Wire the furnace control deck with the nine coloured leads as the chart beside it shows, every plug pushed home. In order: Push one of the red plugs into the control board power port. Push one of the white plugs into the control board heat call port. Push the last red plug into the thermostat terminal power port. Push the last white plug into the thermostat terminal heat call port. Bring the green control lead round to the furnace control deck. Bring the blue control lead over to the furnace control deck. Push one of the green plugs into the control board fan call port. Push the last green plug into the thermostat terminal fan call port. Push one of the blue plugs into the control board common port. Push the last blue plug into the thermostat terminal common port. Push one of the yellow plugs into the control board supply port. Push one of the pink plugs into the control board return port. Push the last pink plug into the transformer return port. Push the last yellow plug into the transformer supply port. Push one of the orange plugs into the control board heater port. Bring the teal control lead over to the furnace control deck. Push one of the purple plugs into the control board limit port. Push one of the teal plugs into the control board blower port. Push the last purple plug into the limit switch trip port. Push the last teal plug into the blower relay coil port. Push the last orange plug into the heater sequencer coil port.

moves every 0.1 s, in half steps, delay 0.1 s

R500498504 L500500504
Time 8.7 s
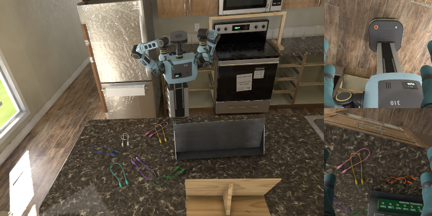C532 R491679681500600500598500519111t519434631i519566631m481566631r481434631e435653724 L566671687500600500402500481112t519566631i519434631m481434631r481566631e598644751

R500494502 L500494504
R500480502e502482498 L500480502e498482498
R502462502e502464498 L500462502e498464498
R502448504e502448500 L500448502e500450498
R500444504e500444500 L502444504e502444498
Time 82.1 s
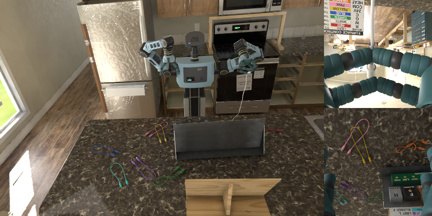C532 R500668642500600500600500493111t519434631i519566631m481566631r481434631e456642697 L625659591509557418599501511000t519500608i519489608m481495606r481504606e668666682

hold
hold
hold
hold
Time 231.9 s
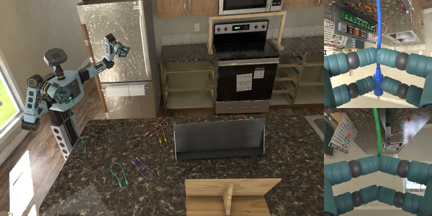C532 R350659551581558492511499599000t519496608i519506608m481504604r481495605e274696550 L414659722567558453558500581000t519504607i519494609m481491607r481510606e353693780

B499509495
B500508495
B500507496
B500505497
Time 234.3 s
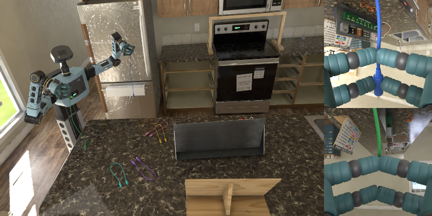C532 R347659563580558486518499598000t519496608i519506608m481504604r481495605e270696567 L423659728563558448564500577000t519504607i519494609m481491607r481510606e367693790

B500505496
B500504497
B499503499
hold
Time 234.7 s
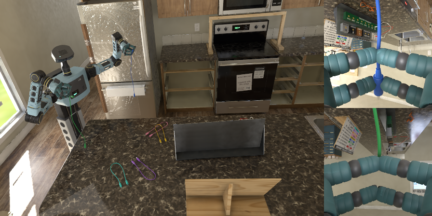C532 R346659564580558485519499598000t519496608i519506608m481504604r481495605e270696569 L424659728562558447565500576000t519504607i519494609m481491607r481510606e369693791

B500501499
B500502498
B500503498
B500505498
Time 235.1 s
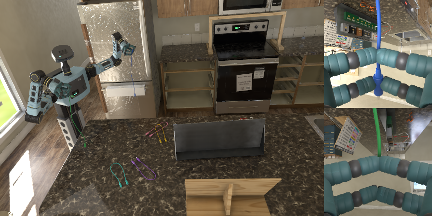C532 R346659564580558485519499598000t519496608i519506608m481504604r481495605e269696570 L424659729562558447565499576000t519504607i519494609m481491607r481510606e370693792

B500506497
B500507495
B500509495
B499510494
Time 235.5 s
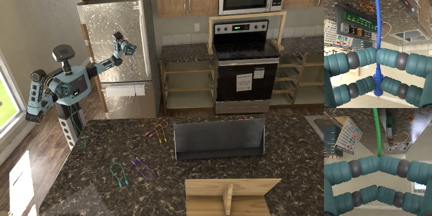C532 R345659566580558484520499598000t519496608i519506608m481504604r481495605e269696573 L426659730561558446566500575000t519504607i519494609m481491607r481510606e371693793

B499510494
B500510494
B500510494
B499510494
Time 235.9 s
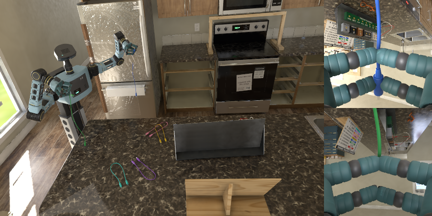C532 R345659569580558482522499597000t519496608i519506608m481504604r481495605e269696577 L428659731561558445567500574000t519504607i519494609m481491607r481510606e375693796

B499509494
B500509495
B500508495
B500507496
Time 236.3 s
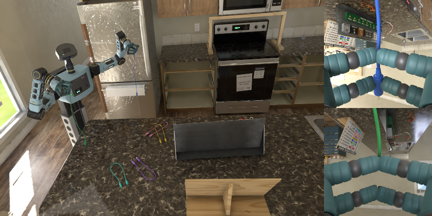C532 R344659572579558481524499597000t519496608i519506608m481504604r481495605e268696581 L430659732560558444569500573000t519504607i519494609m481491607r481510606e378693798

B500506497
B500505497
hold
B499501499
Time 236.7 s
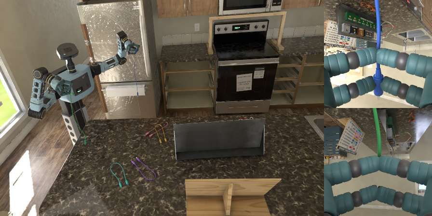C532 R344659573579558480525499597000t519496608i519506608m481504604r481495605e268696583 L432659733559558443569500572000t519504607i519494609m481491607r481510606e380693799

hold
B500502499
B500503498
B500505497
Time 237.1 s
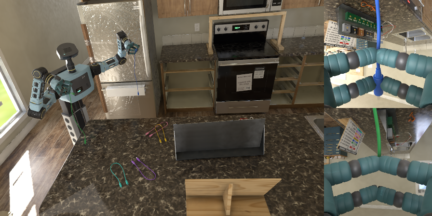C532 R343659573579558480525499597000t519496608i519506608m481504604r481495605e268696584 L431659733559558443570499572000t519504607i519494609m481491607r481510606e381693799

B500506497
B500507496
B499508495
B499509494
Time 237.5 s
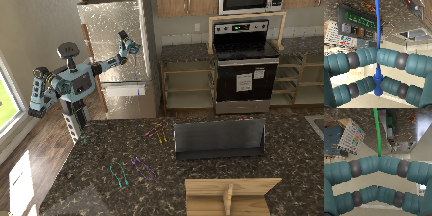C532 R344659576579558479526499597000t519496608i519506608m481504604r481495605e268696586 L433659734558558443570500571000t519504607i519494609m481491607r481510606e383693800

B500510494
B500510494
B500510494
B499510494
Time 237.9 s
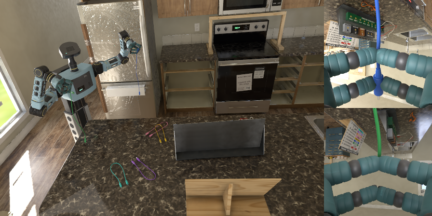C532 R343659578579558477528499596000t519496608i519506608m481504604r481495605e267696590 L436659735557558442572500570000t519504607i519494609m481491607r481510606e386693802

B499510494
B500510495
B500509495
B499508495
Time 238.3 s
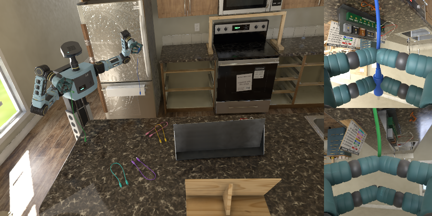C532 R342659581578558476530499596000t519496608i519506608m481504604r481495605e267696595 L438659736556558441573499568000t519504607i519494609m481491607r481510606e390693804

B499507496
B500505497
B500504498
B500503498
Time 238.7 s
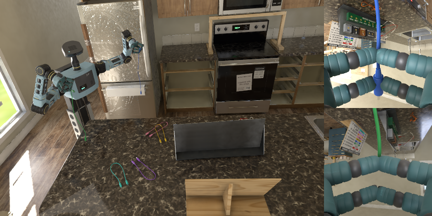C532 R342659583578558475531499595000t519496608i519506608m481504604r481495605e267696597 L439659737555558440574500568000t519504607i519494609m481491607r481510606e392693806

hold
hold
B500502499
B500504498
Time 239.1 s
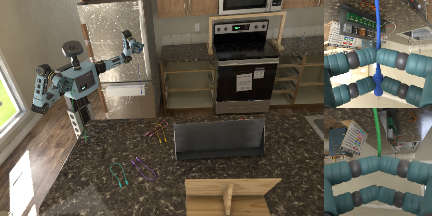C532 R342659583578558475531499595000t519496608i519506608m481504604r481495605e267696598 L440659737555558440574500567000t519504607i519494609m481491607r481510606e393693806

B500505497
B500506497
B499507496
B499508495
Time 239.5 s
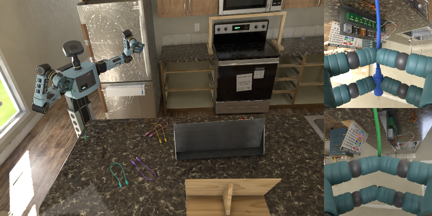C532 R342659585578558474532499595000t519496608i519506608m481504604r481495605e267696600 L441659738555558439574500567000t519504607i519494609m481491607r481510606e395693807

B500509494
B500510494
B499510494
B499510494
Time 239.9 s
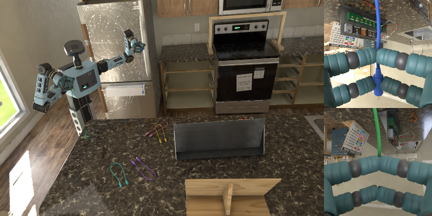C532 R342659587577558473534499594000t519496608i519506608m481504604r481495605e267696604 L443659738554558438576499565000t519504607i519494609m481491607r481510606e398693809

B500510494
B500510494
B500509495
B499508495
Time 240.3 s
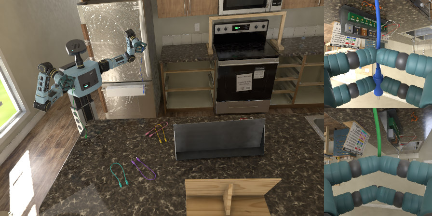C532 R341659590577558472535499594000t519496608i519506608m481504604r481495605e267696608 L446659740553558437577500564000t519504607i519494609m481491607r481510606e402693811

B499507495
B500507496
B500505497
B500503498
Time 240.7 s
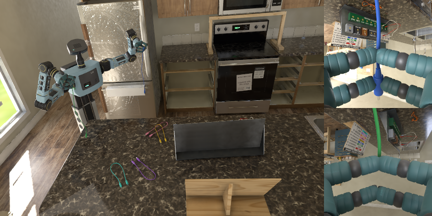C532 R341659593576558471536499593000t519496608i519506608m481504604r481495605e267696611 L447659740552558437578500563000t519504607i519494609m481491607r481510606e405693812

B500502499
B500502499
B500504497
B499509495
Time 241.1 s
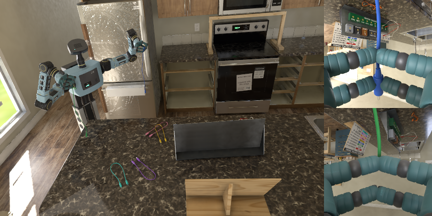C532 R341659593576558470537499593000t519496608i519506608m481504604r481495605e267696613 L448659740551558436578500563000t519504607i519494609m481491607r481510606e406693812

B499511494
B500509495
B500505497
B502505498
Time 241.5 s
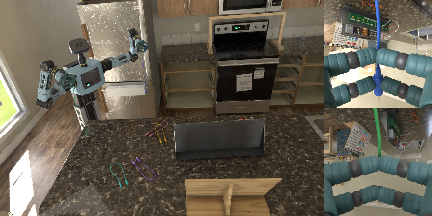C532 R341659596576558469538500592000t519496608i519506608m481504604r481495605e267696616 L451659742550558436579500561000t519504607i519494609m481491607r481510606e409693814

B506511497
B511519495
B516527492
B521535490
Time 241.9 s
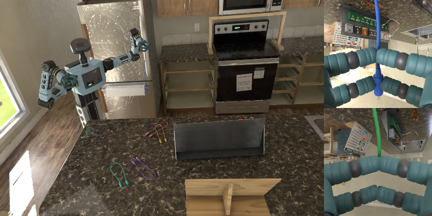C532 R344660597576557468539499592000t519496608i519506608m481504604r481495605e271696619 L455659741550558435580499560000t519504607i519494609m481491607r481510606e415693815

B524542488
B527547487
B530552485
B533555484
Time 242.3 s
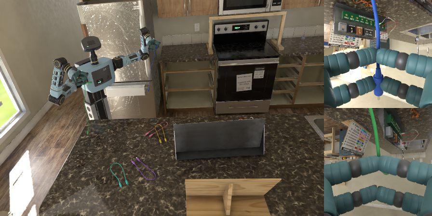C532 R360659605574558465543499590000t519496608i519506608m481504604r481495605e285696628 L477659745547558433582500558000t519504607i519494609m481491607r481510606e436693819

B534557483
B535559483
B535559483
B534557484
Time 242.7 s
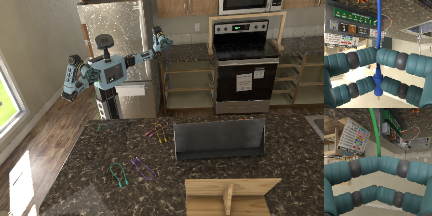C532 R381659612572558462548499588000t519496608i519506608m481504604r481495605e307696639 L504659746544558431585500553000t519504607i519494609m481491607r481510606e467693822

B532555485
B529551486
B527546487
B524540488
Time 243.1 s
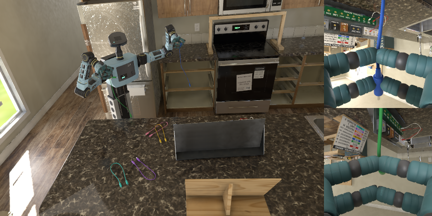C532 R401659619570558458551500586000t519496608i519506608m481504604r481495605e328696649 L530660747540558429587500549000t519504607i519494609m481491607r481510606e496693825

B519533490
B515526493
B510518495
B505509497
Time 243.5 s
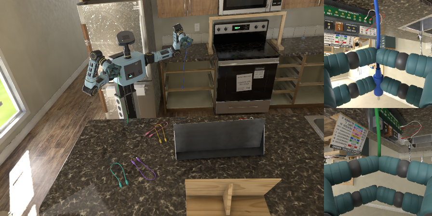C532 R412659622569558456554500584000t519496608i519506608m481504604r481495605e341696655 L545660747538558428588500547000t519504607i519494609m481491607r481510606e515693825

B502503499
hold
B502502500
B503503500
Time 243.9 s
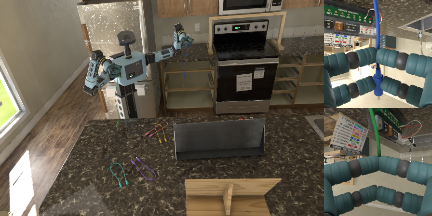C532 R412659622569558456554499584000t519496608i519506608m481504604r481495605e343696656 L545659746538558428589499546000t519504607i519494609m481491607r481510606e518693825

B505504500
B505505500
B506506500
B507507500
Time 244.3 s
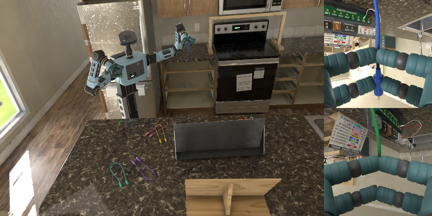C532 R416659622569558456554499584000t519496608i519506608m481504604r481495605e346696656 L549659746538558428589500546000t519504607i519494609m481491607r481510606e521693825

B507507500
B507507500
B507507500
B507507500
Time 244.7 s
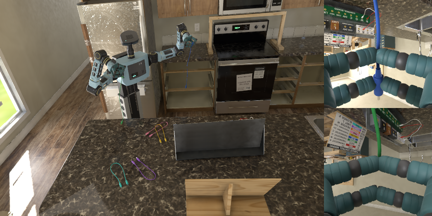C532 R420659622569558456554499584000t519496608i519506608m481504604r481495605e350696656 L553659746538558428589500547000t519504607i519494609m481491607r481510606e525693825

B507506500
B506506500
B506506500
B505505500
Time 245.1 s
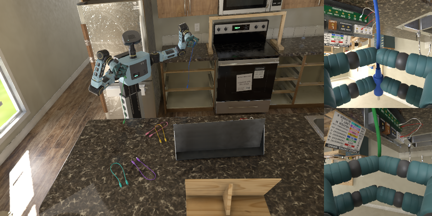C532 R424659622569558456554499584000t519496608i519506608m481504604r481495605e354696655 L557659746538558428589500546000t519504607i519494609m481491607r481510606e529693824

B504504500
B503503500
hold
hold
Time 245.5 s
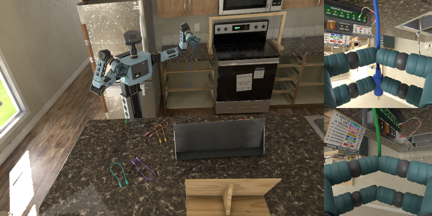C532 R426659622569558456554499584000t519496608i519506608m481504604r481495605e357696655 L559659746538558428589500546000t519504607i519494609m481491607r481510606e531693824

B501501500
B502502500
B503503500
B504503500
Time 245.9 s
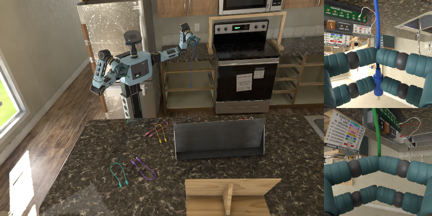C532 R426659622569558456554499584000t519496608i519506608m481504604r481495605e357696655 L560659745538558428589499547000t519504607i519494609m481491607r481510606e532693824

B505504500
B505506500
B506507499
B507507499
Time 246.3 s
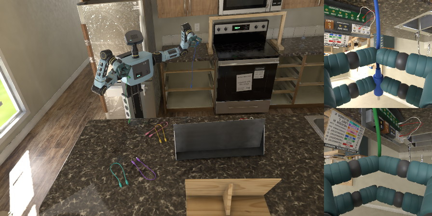C532 R430659621569558456554499584000t519496608i519506608m481504604r481495605e360696655 L563659745538558428589499546000t519504607i519494609m481491607r481510606e535693824

B507507500
B507507500
B507507500
B507506500
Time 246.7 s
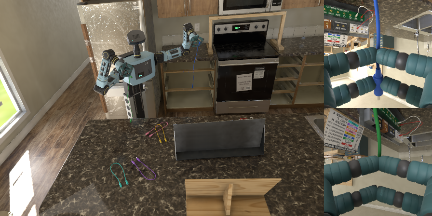C532 R434659621569558456554499584000t519496608i519506608m481504604r481495605e364696655 L568659745538558428589500546000t519504607i519494609m481491607r481510606e539693824

B507506500
B506506500
B505505500
B504504500
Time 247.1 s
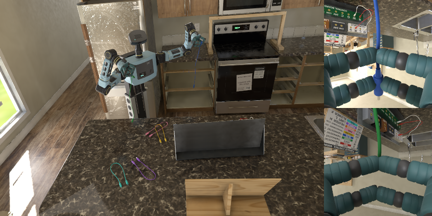C532 R438659621569558456554499584000t519496608i519506608m481504604r481495605e368696655 L571659744538558428589500546000t519504607i519494609m481491607r481510606e543693823

B504504500
hold
B501501500
hold
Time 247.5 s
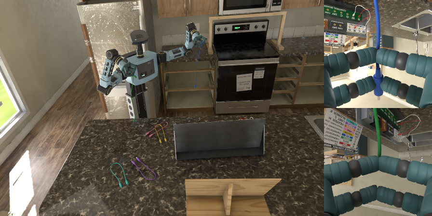C532 R440659621569558456554499584000t519496608i519506608m481504604r481495605e370696654 L573659745538558428589500546000t519504607i519494609m481491607r481510606e546693823

B501501500
B502502500
B504504500
B505505500
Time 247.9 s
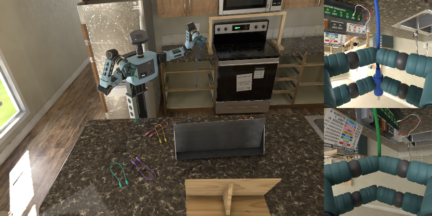C532 R440659621569558456554499584000t519496608i519506608m481504604r481495605e371696654 L574659744538558428589499546000t519504607i519494609m481491607r481510606e546693823

B505505500
B506506500
B507506500
B507507500
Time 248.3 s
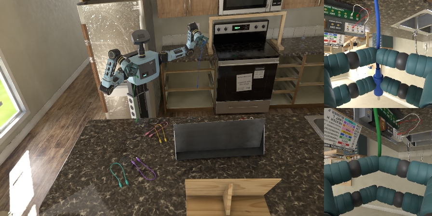C532 R444659621569558456554499584000t519496608i519506608m481504604r481495605e375696654 L578659744538558428589500546000t519504607i519494609m481491607r481510606e549693823

B507507500
B507507500
B507507500
B507507500
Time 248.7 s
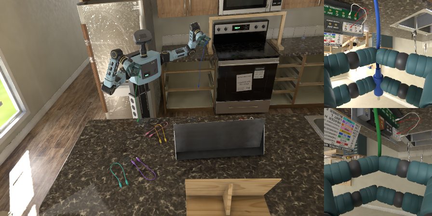C532 R448659620569558456554499584000t519496608i519506608m481504604r481495605e379696654 L582659744538558428589500546000t519504607i519494609m481491607r481510606e554693823

B506506500
B505505500
B504504500
B504503500
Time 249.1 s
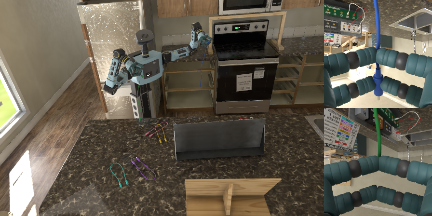C532 R452659620569558456554499584000t519496608i519506608m481504604r481495605e383696654 L586659744538558428589500546000t519504607i519494609m481491607r481510606e558693823

B503502500
hold
hold
B501501500
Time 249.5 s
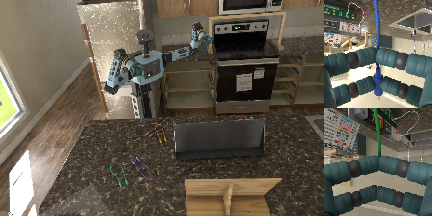C532 R453659620569558456554499584000t519496608i519506608m481504604r481495605e384696654 L587659743538558428589500546000t519504607i519494609m481491607r481510606e559693822

B502503500
B503504500
B504504500
B506505500
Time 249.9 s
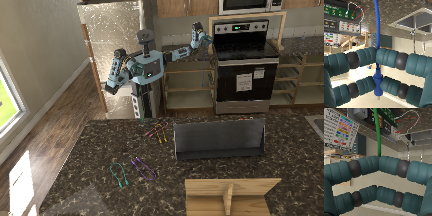C532 R454659620569558456554499584000t519496608i519506608m481504604r481495605e385696654 L588659744538558428589499546000t519504607i519494609m481491607r481510606e560693822

B507506500
B507507499
B507507499
B507507500
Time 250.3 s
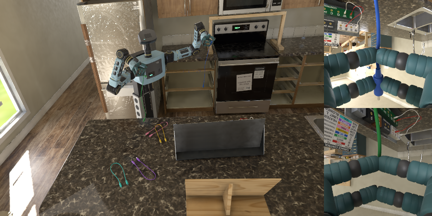C532 R458659619569558456554499584000t519496608i519506608m481504604r481495605e389696653 L592659743538558428589500546000t519504607i519494609m481491607r481510606e564693822

B507507501
B507507500
B507507500
B506506500
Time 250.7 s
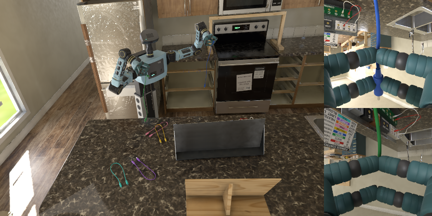C532 R463659619569558456554499584000t519496608i519506608m481504604r481495605e393696653 L596659743538558428589500546000t519504607i519494609m481491607r481510606e568693822

B505505500
B505504500
B504504500
B503503500
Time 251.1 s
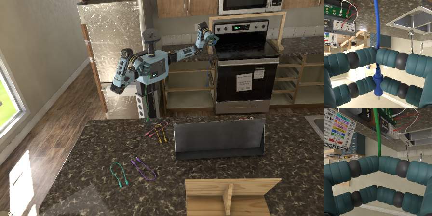C532 R466659619569558456554499584000t519496608i519506608m481504604r481495605e397696653 L600659743538558428589500546000t519504607i519494609m481491607r481510606e572693822

hold
hold
B501501500
B502502500
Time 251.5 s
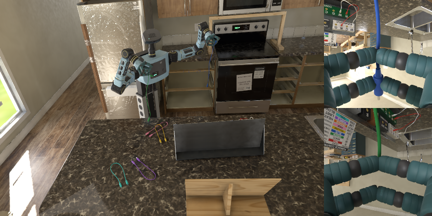C532 R467659619569558456554499584000t519496608i519506608m481504604r481495605e398696653 L601659743538558428589500546000t519504607i519494609m481491607r481510606e573693822

B503503500
B504504500
B505505500
B506506500
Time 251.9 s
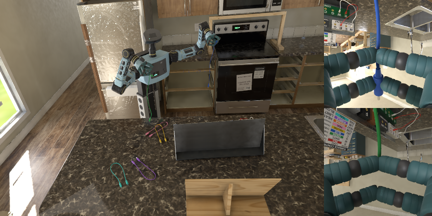C532 R469659619569558456554499584000t519496608i519506608m481504604r481495605e400696653 L603659742538558428589499546000t519504607i519494609m481491607r481510606e575693821

B506506500
B507507499
B507507499
B507507500
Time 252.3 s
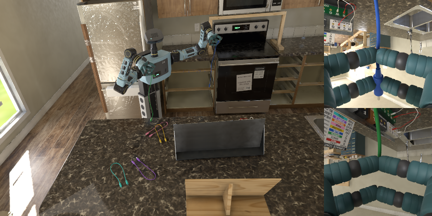C532 R473659619569558456554499584000t519496608i519506608m481504604r481495605e403696653 L606659742538558428589499546000t519504607i519494609m481491607r481510606e579693821

B507507500
B507507500
B506506500
B506505500
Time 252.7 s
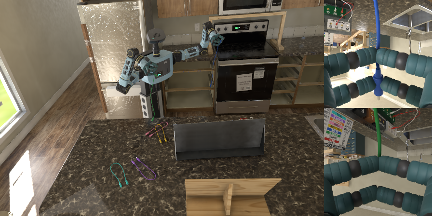C532 R477659619569558456554499584000t519496608i519506608m481504604r481495605e408696652 L611659742538558428589500546000t519504607i519494609m481491607r481510606e583693821

B505505500
B504504500
B503503500
hold
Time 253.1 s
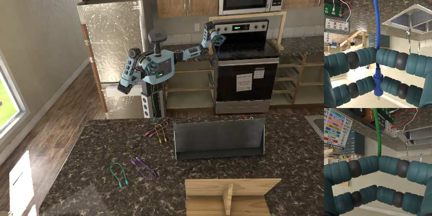C532 R480659618569558456554499584000t519496608i519506608m481504604r481495605e411696652 L614659742538558428589500546000t519504607i519494609m481491607r481510606e586693821

hold
B501500500
B502502500
B503503500
